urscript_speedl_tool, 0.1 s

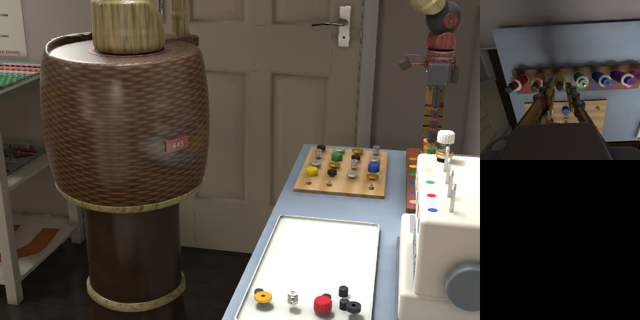R 475 488 1558, -1 100 0, -24 -1 -97, 25. Base. Camera 608, 0 34 94, 100 1 0

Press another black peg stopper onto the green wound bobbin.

speedl(in_tool([-0.002, 0.001, -0.059, 0.00, 0.00, 0.00]), a=5)
rq_move(207)
set_base([0.000, 0.000, 0.00])
